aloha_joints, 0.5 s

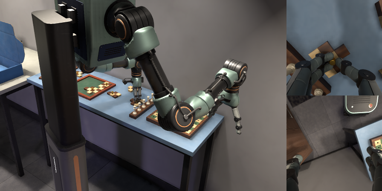R joints 6 31 106 33 -110 -81, 435 -371 235, 0 0 -100, 0 100 0, 126, tips 0 -75 146, 12 74 147, -12 74 147. L joints 4 5 78 5 -82 -111, 433 274 32, 0 0 -100, 33 94 0, 3, tips 0 11 146, 12 -9 147, -12 -9 147. Torso joints 906. Base. Camera -429 -992 919, 51 70 -49, 82 -57 3
[0.066, 0.088, 1.370, 0.090, -1.430, -1.929, 0.02, 0.000, 0.011, 0.146, 0.012, -0.009, 0.147, -0.012, -0.009, 0.147, 0.109, 0.536, 1.859, 0.572, -1.926, -1.416, 1.00, 0.000, -0.075, 0.146, 0.012, 0.074, 0.147, -0.012, 0.074, 0.147, 0.906, 0.000, 0.000, 0.000]

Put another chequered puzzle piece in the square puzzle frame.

[0.061, 0.090, 1.408, 0.091, -1.463, -1.926, 0.00, 0.000, 0.006, 0.144, 0.012, -0.006, 0.146, -0.012, -0.005, 0.146, 0.109, 0.537, 1.859, 0.573, -1.925, -1.415, 1.00, 0.000, -0.075, 0.146, 0.012, 0.074, 0.147, -0.012, 0.074, 0.147, 0.906, 0.000, 0.000, 0.000]
